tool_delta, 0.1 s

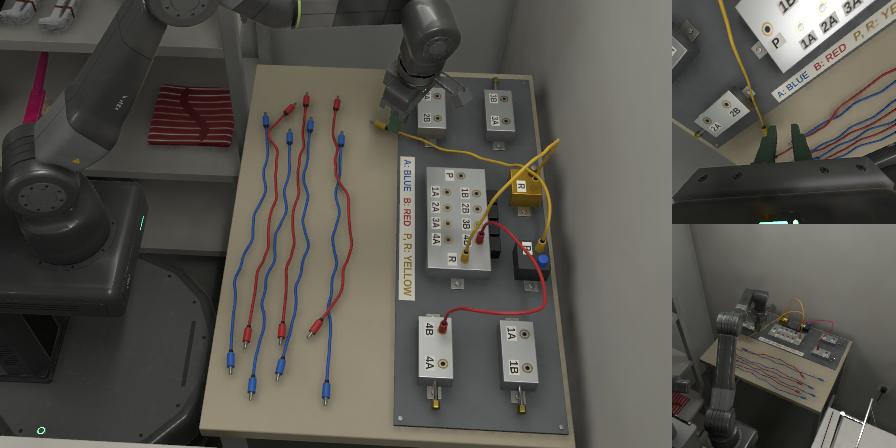R 110 1042 947, -14 99 9, -58 -1 -81, 20. Base. Camera 1948, 0 82 57, 100 0 0

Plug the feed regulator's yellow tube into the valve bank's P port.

R484485516500481497500 B500500500
